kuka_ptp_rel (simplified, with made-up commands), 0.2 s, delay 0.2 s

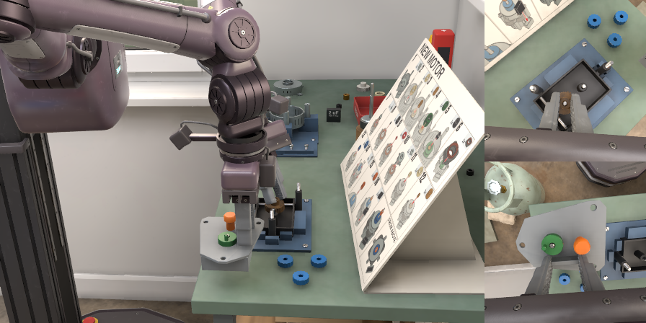R joints -2 119 -4 122 -69 21 133, 366 -406 87, 0 0 -100, 13 99 0, 35. L joints 117 -16 -116 91 -40 1 -30, 419 -235 48, 29 -38 -88, -80 -60 0, 15. Torso joints 631. Base. Camera 363 -1192 571, 0 90 -43, 100 -2 -4

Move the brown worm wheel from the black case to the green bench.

R: PTP_REL {A1 -0.11, A2 0.02, A3 0.08, A4 -0.04, A5 0.02, A6 0.02, A7 0.01}
R: GRIP(0.0)
L: PTP_REL {A1 2.59, A2 2.90, A3 2.75, A4 1.69, A5 -2.43, A6 2.20, A7 1.35}
L: GRIP(0.4)
